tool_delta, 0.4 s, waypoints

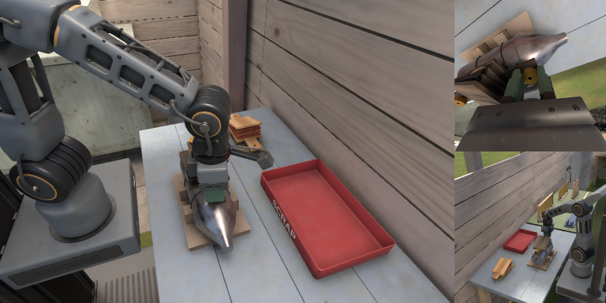R -31 402 352, 0 100 0, 6 0 -100, 27. Camera 564, -1 64 77, 100 1 0

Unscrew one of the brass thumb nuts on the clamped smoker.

R500500500500500458473
